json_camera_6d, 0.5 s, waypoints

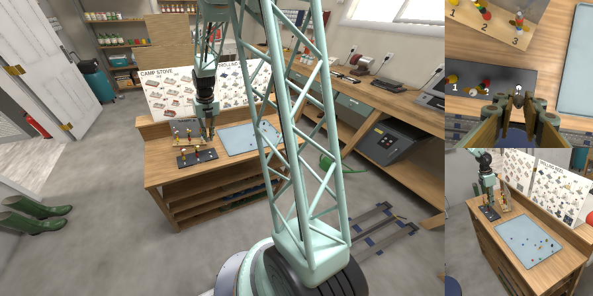R -84 -65 889, 0 72 70, 94 -24 25, 18. Camera 1583, 0 -71 -70
{"arm": {"position": [-0.084, -0.065, 0.889], "rotation": [-0.344, -0.656, 0.672, 0.939, -0.240, 0.247], "gripper": 0.018}}

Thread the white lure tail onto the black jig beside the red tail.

{"arm": {"position": [-0.084, -0.042, 0.913], "rotation": [-0.344, -0.656, 0.672, 0.939, -0.239, 0.247], "gripper": 0.013}}
